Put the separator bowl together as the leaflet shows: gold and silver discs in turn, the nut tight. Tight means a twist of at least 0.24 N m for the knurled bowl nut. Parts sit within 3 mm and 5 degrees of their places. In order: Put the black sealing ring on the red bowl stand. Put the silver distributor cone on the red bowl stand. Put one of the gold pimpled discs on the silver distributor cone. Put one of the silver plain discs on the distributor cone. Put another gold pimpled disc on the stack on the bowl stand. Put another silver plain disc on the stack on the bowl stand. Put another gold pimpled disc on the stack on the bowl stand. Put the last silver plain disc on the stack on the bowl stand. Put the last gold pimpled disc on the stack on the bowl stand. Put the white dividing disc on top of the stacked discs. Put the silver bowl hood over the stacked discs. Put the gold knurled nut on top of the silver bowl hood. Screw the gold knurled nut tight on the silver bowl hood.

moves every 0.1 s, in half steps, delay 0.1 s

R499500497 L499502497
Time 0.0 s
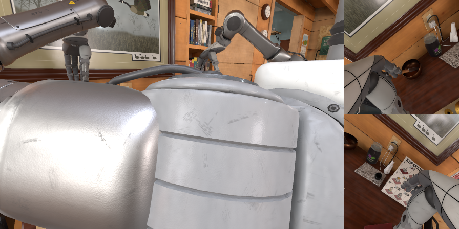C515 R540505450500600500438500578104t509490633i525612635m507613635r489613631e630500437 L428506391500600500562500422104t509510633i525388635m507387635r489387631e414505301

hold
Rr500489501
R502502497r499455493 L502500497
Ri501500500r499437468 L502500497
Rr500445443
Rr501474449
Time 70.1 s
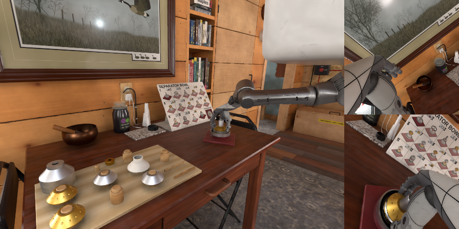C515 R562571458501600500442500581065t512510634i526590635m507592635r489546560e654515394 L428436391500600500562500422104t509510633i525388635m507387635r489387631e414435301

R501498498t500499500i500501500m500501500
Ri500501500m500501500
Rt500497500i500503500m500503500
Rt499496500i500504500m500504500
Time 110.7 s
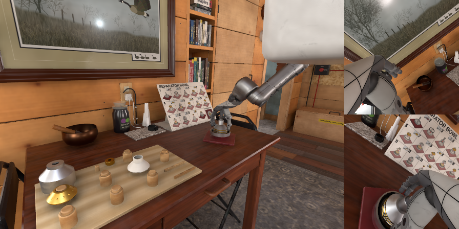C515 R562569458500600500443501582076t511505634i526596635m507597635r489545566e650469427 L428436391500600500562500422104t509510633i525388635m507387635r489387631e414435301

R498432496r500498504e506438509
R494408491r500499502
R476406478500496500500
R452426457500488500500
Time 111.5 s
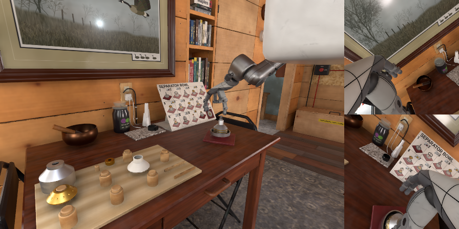C515 R547546445500600500434500575085t510500634i526601635m507602635r489543571e643461432 L428436391500600500562500422104t509510633i525388635m507387635r489387631e414435301

R409510423500480500500e423546527
R410510421500480500500e416546524
R410510421500480500500e410544521
R410510421500480500500e408542517
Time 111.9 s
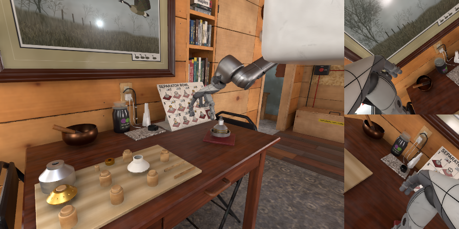C515 R528548430501600500424500565085t510500634i526601635m507602635r489543571e627471437 L428436391500600500562500422104t509510633i525388635m507387635r489387631e414435301

R409510423499480502500e403540511
R412512422499482502500e401538506
R411510424500482500500e399534502
R410510421500480500500e395532497
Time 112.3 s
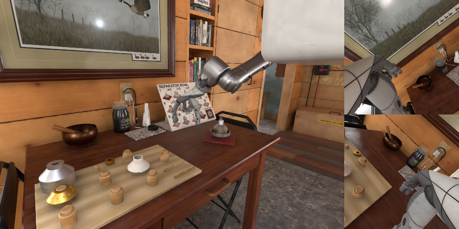C515 R510550414500600500416501554085t510500634i526601635m507602635r489543571e607480438 L428436391500600500562500422104t509510633i525388635m507387635r489387631e414435301

R412508422502480501500e396526492
R414510423501482503500e397522486
R412510422499482502500
R411510424499480502500
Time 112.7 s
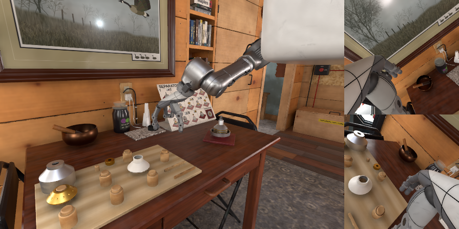C515 R491552399500600500409500542085t510500634i526601635m507602635r489543571e585486435 L428436391500600500562500422104t509510633i525388635m507387635r489387631e414435301

R411508424500480500500e399512473
R413508425500480500500e399506468
R413508425499482502500e402504463
R414510423501482503500e407504457
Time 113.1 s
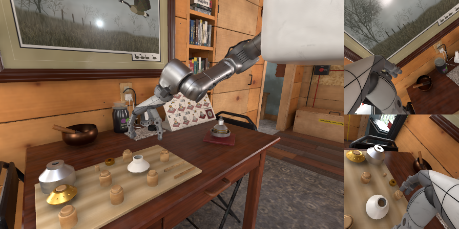C515 R473554383501600500404501529085t510500634i526601635m507602635r489543571e564489428 L428436391500600500562500422104t509510633i525388635m507387635r489387631e414435301

R414510423501480503500e408502451
R413510425501480503500e410498447
R413510425499482502500e414496442
R413510425499482502500e417496437
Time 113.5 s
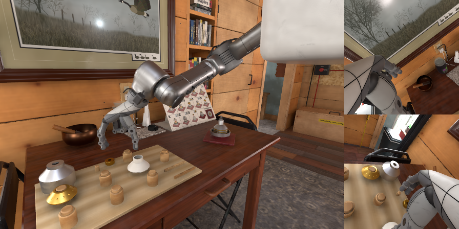C515 R454556368501600500401501516085t510500634i526601635m507602635r489543571e545489417 L428436391500600500562500422104t509510633i525388635m507387635r489387631e414435301

R413510425499482502500e420494432
R414512426500482504500e423494427
R419520429500482504500
R429534440501484503500
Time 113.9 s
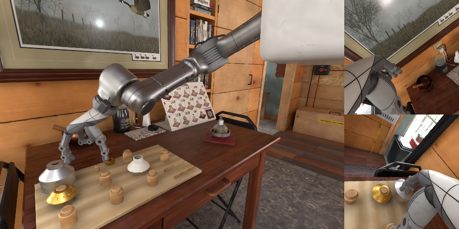C515 R436559352501600500400501503085t510500634i526601635m507602635r489543571e530488401 L428436391500600500562500422104t509510633i525388635m507387635r489387631e414435301

R450546456499488502500
R475546479
R493534496
R502518501
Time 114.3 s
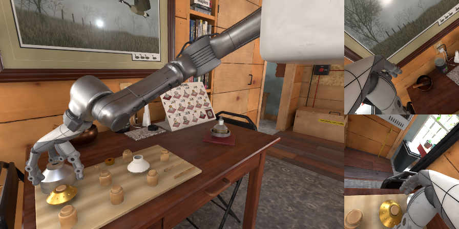C515 R427567344502600500400502495085t510500634i526601635m507602635r489543571e525492391 L428436390500600500562500422104t509510633i525388635m507387635r489387631e414435302

hold
hold
hold
hold
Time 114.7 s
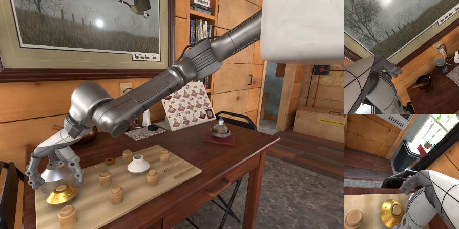C515 R427568344501600500400501496085t510500634i526601635m507602635r489543571e525493390 L428436391500600500562500422104t509510633i525388635m507387635r489387631e414435302

R503502502
R505502503
R507502504
hold
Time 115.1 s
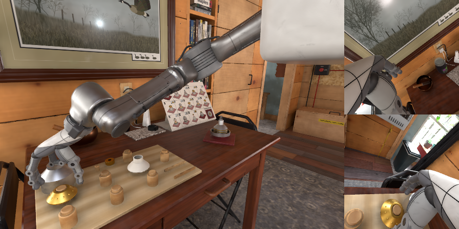C515 R427568345501600500400501496085t510500634i526601635m507602635r489543571e525493391 L428436391500600500562500422104t509510633i525388635m507387635r489387631e414435302

hold
hold
R501520498t501504500i500496500m500497500
R501538498t500503500i500497500m500499500
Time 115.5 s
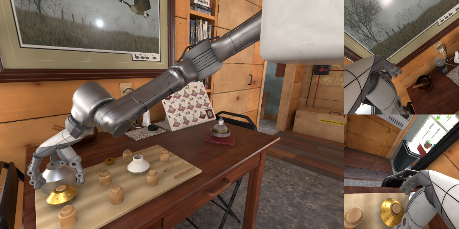C515 R427569345501600500400501496084t510501634i526601635m507602635r489543571e525494390 L428436391500600500562500422104t509510633i525388635m507387635r489387631e414435302

R503546499t500508501i499495501m500496500r500500499e499516480
R503536499t500502500i500499500m500498500r500500501
R503522499m500498500
Rm500499500r500500501
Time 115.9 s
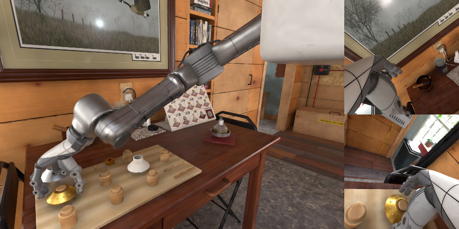C515 R427577345501600500400501496075t511506634i526597635m507598635r489543571e526497387 L428436391500600500562500422104t509510633i525388635m507387635r489387631e414435302

hold
hold
Rt501504500i500495500m500497500
Rt501506500i500494500m500495500
Ri500493500m500495500
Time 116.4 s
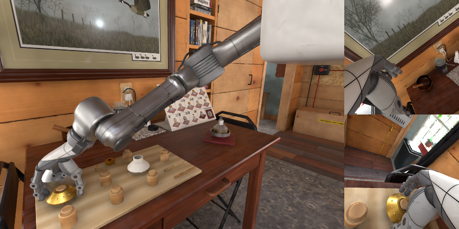C515 R427577345501600500400501496070t512508634i526593635m507595635r489543572e526498387 L428436391500600500562500422104t509510633i525388635m507387635r489387631e414435302

Rt501505500i500494500m500495500
Rt500500501m500495500
Rt500502500i500499500m500499500
Rt500508500i499498500m500499500r500500498
Rt501513499i499497500m500498499r500500497
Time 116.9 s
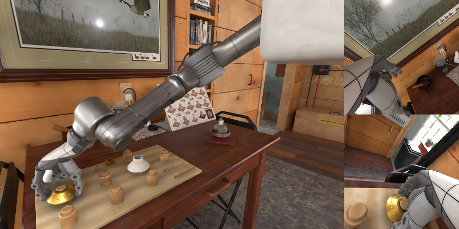C515 R427577345501600500400501496066t512509634i526590635m507592635r489543572e526497387 L428436391500600500562500422104t509510633i525388635m507387635r489387631e414435302

Rt501513499i499495500m500495499r500500497
Rt501513499i500493500m500494499r500500497
Rt500512499m500493499r500500497
Rt500512499r500500497
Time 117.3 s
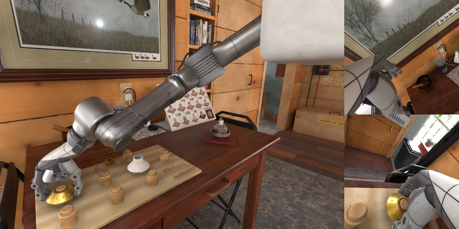C515 R427577345501600500400501496063t512511634i526590635m507592635r489543567e526497387 L428436391500600500562500422104t509510633i525388635m507387635r489387631e414435302

Rt500512499r500500497
R503488499t500512500i499493500r500501497
R503464499t500512500r500501497
R507436504t500512499r500501497
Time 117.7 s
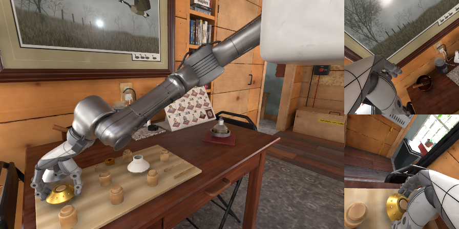C515 R427574345500600500400500496063t512511634i526589635m507591635r489544564e526496388 L428436391500600500562500422104t509510633i525388635m507387635r489387631e414435302

R517416511500502500500t501513499r500501497
R537420528500506500500t501513499e516452567
R563444550500514500500t500513499r500501499e539468580
R584470568500518500500t500513499r500502499e561486587
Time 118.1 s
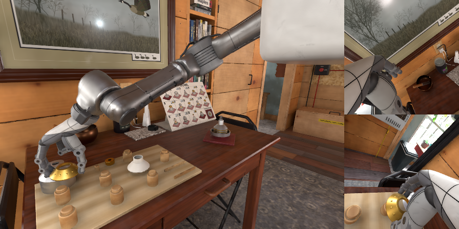C515 R434559351500600500400500501063t512511634i526589636m507591635r489545561e530489401 L428436391500600500562500422104t509510633i525388635m507387635r489387631e414435302

R595486575498518499500t500513499e575498584
R595492578499518497500t500513499e579498577
R595494578501518498500t500513499e582498569
R595496578501520498500t500513499e585496564
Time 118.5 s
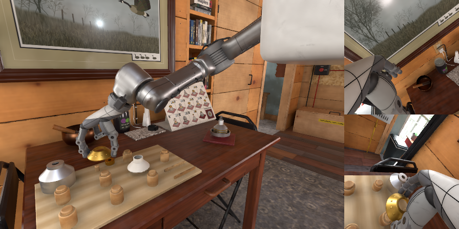C515 R452556366499600500401499514063t512511634i526589636m507591635r489547560e547490417 L428436391500600500562500422104t509510633i525388635m507387635r489387631e414435301

R595496578499520497500t500513499e588492559
R595496578499520497500t500513499m500495500e589490554
R596496576499520497500t500513499e592488549
R595496578501520498500t500513499e595486544
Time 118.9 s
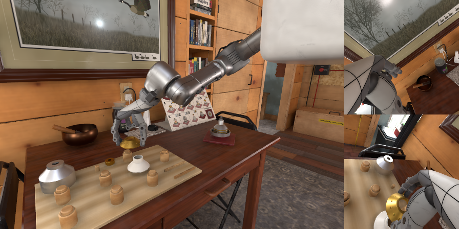C515 R471555382499600500404499528063t512511634i526589636m507592635r489547560e566489428 L428436391500600500562500422104t509510633i525388635m507387635r489387631e414435301

R595496578501520498500t500513499m500494499e598482539
R595496578501520498500t500513499e600478536
R596496576499520497500t500513499e602476530
R596494576499520497500t500513499e603472525
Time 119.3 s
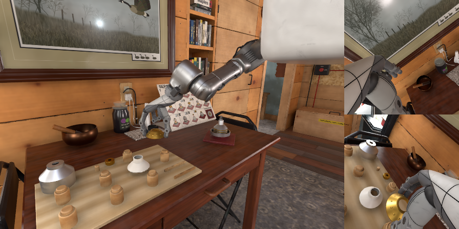C515 R490553398500600500409500541063t512511634i526589636m507591635r489547560e587487435 L428436391500600500562500422104t509510633i525388635m507387635r489387631e414435301

R595496578501520498500t500513499e601468520
R593496577501518498500t500513499e600464514
R592494576500518500500t500513499e601458510
R593494574500520500500t500513499
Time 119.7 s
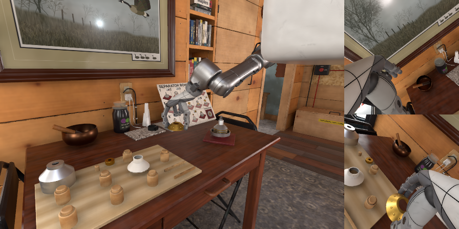C515 R508552413500600500415500553063t512511634i526589636m507591635r489547560e608480438 L428436391500600500562500422104t509510633i525388635m507387635r489387631e414435301

R593494577501520498500t500513499
R593494577501520498500t500513499
R592494576500520500500t500513499e587446490
R593494574500520500500t500513499e582442486
